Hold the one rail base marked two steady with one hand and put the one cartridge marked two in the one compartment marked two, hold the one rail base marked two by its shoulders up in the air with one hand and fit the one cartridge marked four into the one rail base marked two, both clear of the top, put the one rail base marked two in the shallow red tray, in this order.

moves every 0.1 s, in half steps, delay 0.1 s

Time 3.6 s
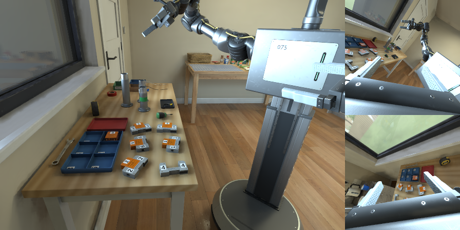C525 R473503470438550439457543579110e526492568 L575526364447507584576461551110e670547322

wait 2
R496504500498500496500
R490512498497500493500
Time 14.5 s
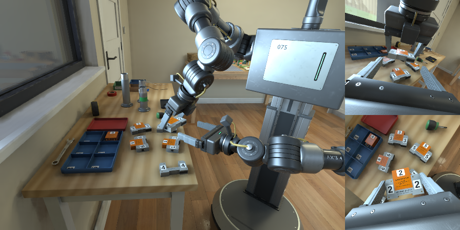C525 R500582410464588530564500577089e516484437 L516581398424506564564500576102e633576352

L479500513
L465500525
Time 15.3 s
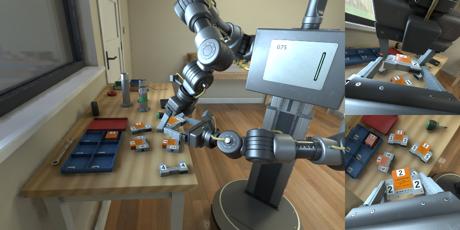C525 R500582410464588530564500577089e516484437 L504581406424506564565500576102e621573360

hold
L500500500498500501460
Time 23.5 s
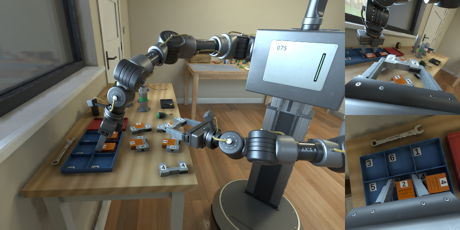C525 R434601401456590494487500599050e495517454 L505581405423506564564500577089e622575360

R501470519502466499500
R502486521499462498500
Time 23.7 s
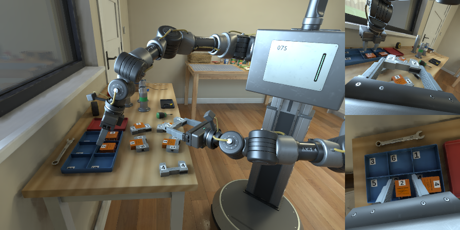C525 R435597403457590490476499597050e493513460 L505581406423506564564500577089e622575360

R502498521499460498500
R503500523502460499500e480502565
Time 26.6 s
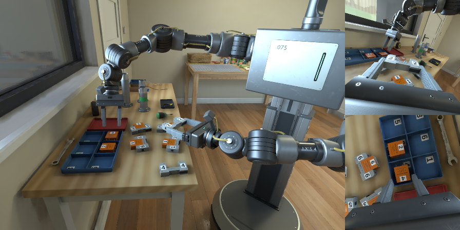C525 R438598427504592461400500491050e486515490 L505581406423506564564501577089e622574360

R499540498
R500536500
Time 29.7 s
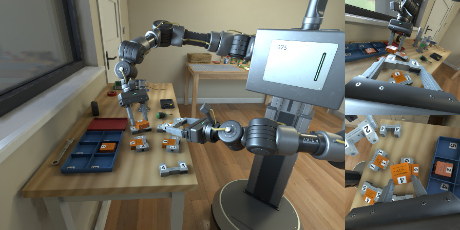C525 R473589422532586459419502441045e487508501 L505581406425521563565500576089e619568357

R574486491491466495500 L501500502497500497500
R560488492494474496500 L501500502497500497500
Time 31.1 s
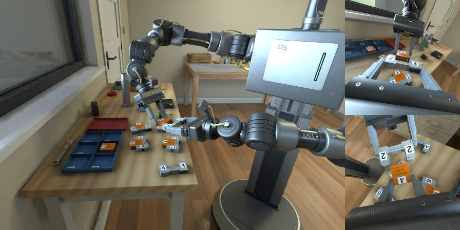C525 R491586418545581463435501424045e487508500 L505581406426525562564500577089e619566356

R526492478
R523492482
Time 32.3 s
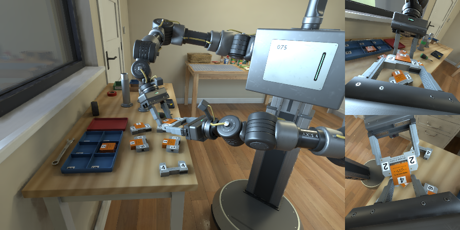C525 R495585414545581463435501424045e487507498 L505581406426525562564500577089e618566356

hold
hold
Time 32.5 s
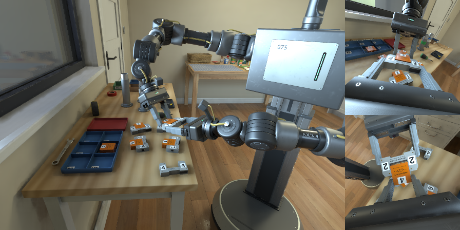C525 R495585414545581463435500424045e487507498 L505581406426526562564500577089e619566356

hold
hold
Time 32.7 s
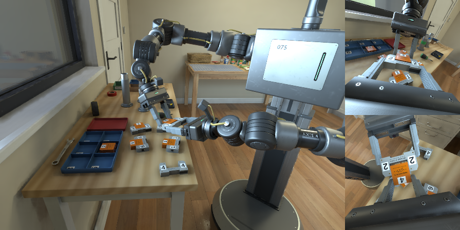C525 R495585414545581462435500424045e487507498 L505581406426525562564500577090e619566356

L500500500500500500509
L494502507
L485506515
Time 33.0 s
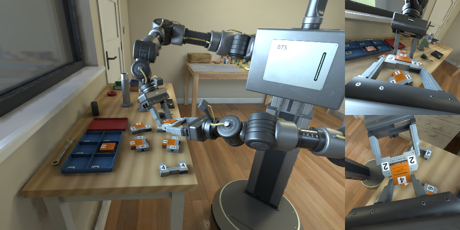C525 R495585415545581463435500424045e487507498 L504581407426525562564500577090e618566357

R502498499 L470510526
L459512537
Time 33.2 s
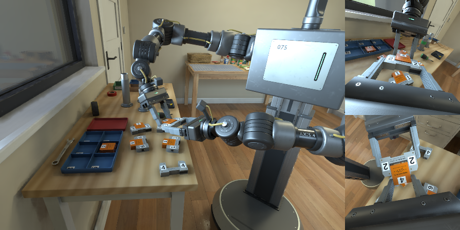C525 R495585415544582463435500424045e487507499 L502582409426525562564500576090e616566359

L454514541
L455514538
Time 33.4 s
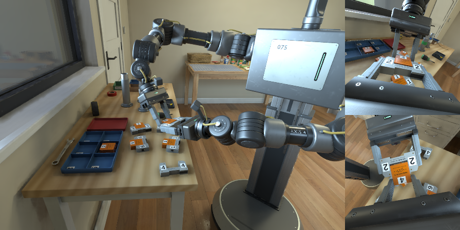C525 R495585415544581462435500424045e487507499 L497584412426525562564500577090e612564363

L464510533499500498500
L475506523497498499509
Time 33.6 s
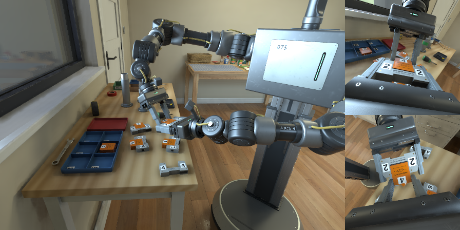C525 R495585415545581462435500424045e487507499 L494585416427526563565500576090e608562368

L486502512
hold
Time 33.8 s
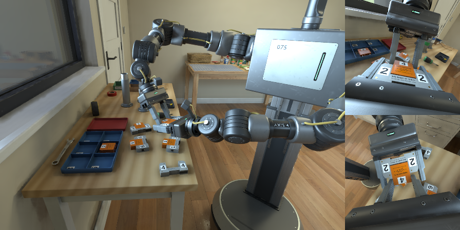C525 R495585415545581462435500424045e487507499 L492586417426526562564500577090e607562369

hold
hold
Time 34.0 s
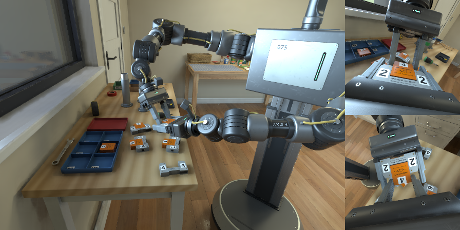C525 R495585415545581462435500424045e487507499 L492586417426526562564500577090e606562369

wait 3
L502500499500500500490
L501500502
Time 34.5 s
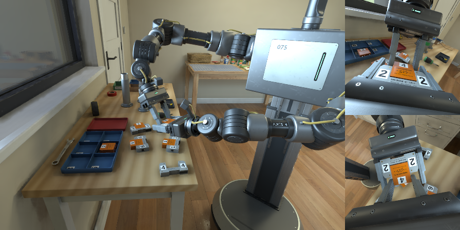C525 R495585415545581462436500424045e487507499 L492586417426526562564500577090e606562369

R505498496 L495500504
R510496492 L490502508
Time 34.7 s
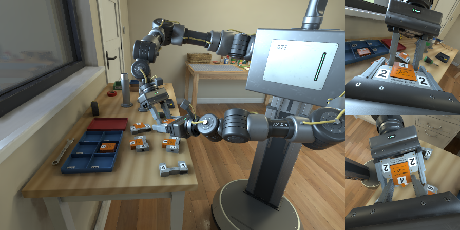C525 R495585415545581462435500424045e487507498 L492586417426526562564500577089e606562370

R516494487 L488502512
R522492484 L485504515
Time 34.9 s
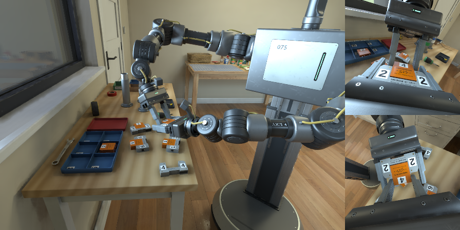C525 R495585414544582463435500424045e487507498 L491586417426526562564500577090e606562370

R525492483 L482502518
R525492483 L483502520
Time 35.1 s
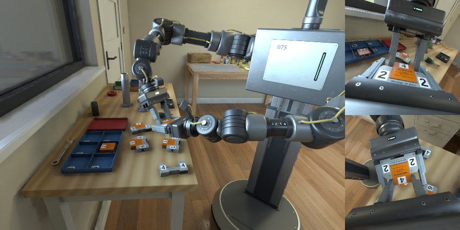C525 R496585414543583463435500424045e487506498 L491586417426526562564500577089e605561370

L483502520
R526492485
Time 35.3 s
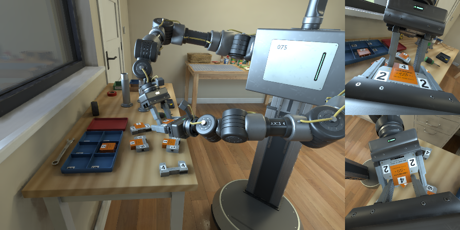C525 R496585414543583463434500425045e487506498 L491586418426526562564500577089e605561371

L484502520500500500500
R522492486 L485502517
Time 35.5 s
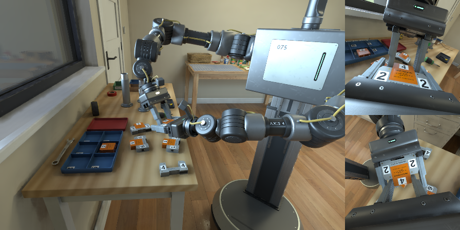C525 R496585414542583463434500424045e487506497 L491586418426526562564500577089e605561371

R516494491 L492500512
R508496499 L500498506
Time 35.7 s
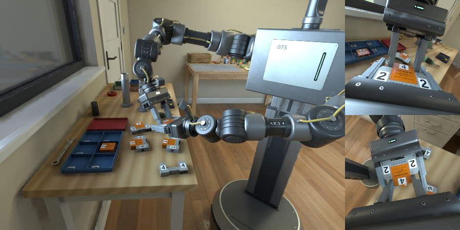C525 R496584413543583463435500424045e487506497 L491586417426526562564500577089e605561371

R503500503 L503498503
R496502506 L506498500
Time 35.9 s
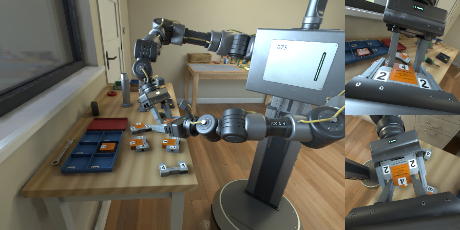C525 R496584414545581462435500424045e487507498 L491586418426527562564500577089e605561370

L506498498
hold
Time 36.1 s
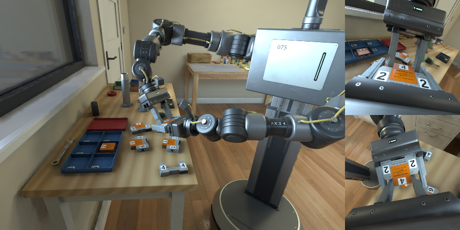C525 R496584414545581462436500423045e487507498 L491586418426527561564500577089e605561370

R496500502 L503496497
R498498501 L504498498
L502498499
hold
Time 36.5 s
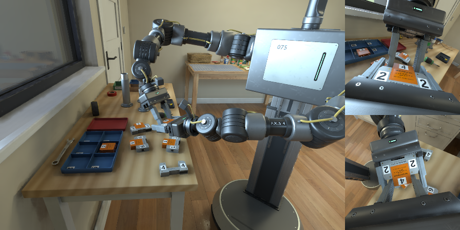C525 R496584414545581462436500424045e487507498 L491586418426526562564500577089e605561370

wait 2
L504498498500500500513
hold
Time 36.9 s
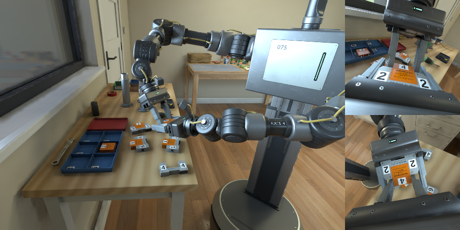C525 R496584414545581462436500423045e487507498 L491586418426526562564500577089e605561370

hold
hold
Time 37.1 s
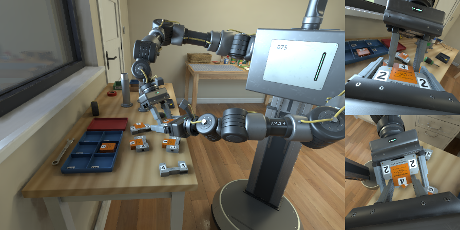C525 R496584414545581462436500423045e487507498 L491586418426526562564500577102e606562370

R495500504 L508496494
R486500512 L521492483
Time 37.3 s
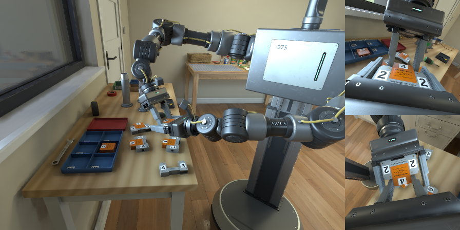C525 R496584414545581462436500423045e487507498 L492586417426526562564500577102e606562370

R471502525 L542486465
R458504535501502502500 L561478448
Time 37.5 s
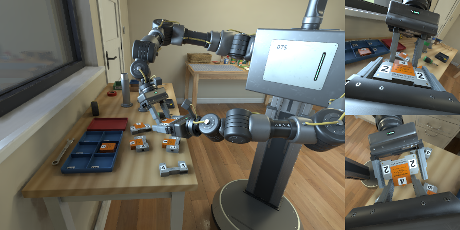C525 R493585416545581462436500423045e487507500 L495584414426526562564500577102e610563365

R442508542503510501500 L570470440e565520432
R422510548505522502500 L572462439e564512436
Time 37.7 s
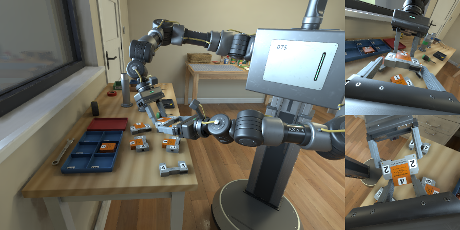C525 R487585420544581462434500425045e487507502 L502581408426526561564500577102e616565358

R408516556508530503500 L562460450
R405516557509534505500 L544466466
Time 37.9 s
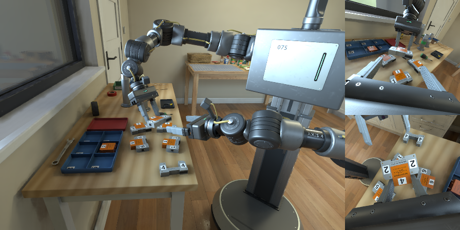C525 R478587426539583459426502432045e487508505 L509577402426526561564500577102e623566352

R402520556509534507500 L526478480
R402518556509534507500 L511490491
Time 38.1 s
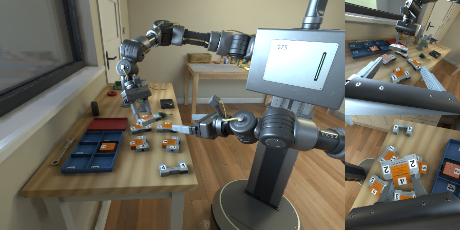C525 R468589432532585458419502442045e487509507 L512575400426526561564500577102e625565349

R402518556509536505500
R402518556509536505500
